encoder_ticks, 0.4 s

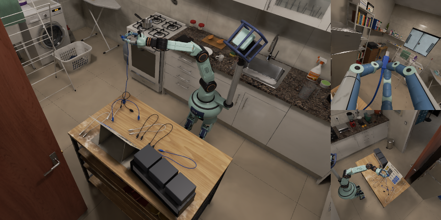R joints 29 12 54 119 -40 -22, 517 -430 753, 44 -90 -3, -89 -43 -15, 6, tips 0 -17 146, 6 6 146, -5 7 143. Torso joints 291. Base. Camera 1502 632 1574, -57 -40 -72, -62 78 6
2382,2188,2662,3401,1591,1799,6,0,-17,146,6,6,146,-5,7,143,291,0,0,2048

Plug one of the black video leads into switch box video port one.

2377,2176,2695,3373,1598,1832,3,0,2,136,-11,-6,133,9,-6,132,291,0,0,2048
